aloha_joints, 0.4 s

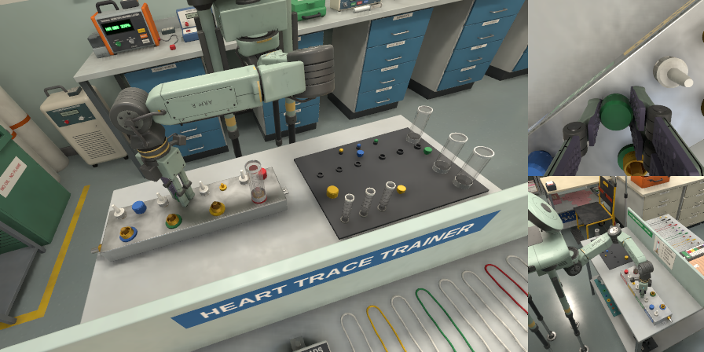R joints -11 106 86 105 73 89 124, 581 -331 67, 0 0 -100, 62 78 0, 28. Torso joints 604. Base. Camera 1040 -174 521, -69 11 -71, 26 96 -11
[-0.193, 1.856, 1.502, 1.825, 1.283, 1.560, 2.171, 0.23, 0.604, 0.000, 0.000, 0.000]

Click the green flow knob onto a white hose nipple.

[-0.192, 1.855, 1.501, 1.823, 1.283, 1.562, 2.171, 0.32, 0.605, 0.000, 0.000, 0.000]
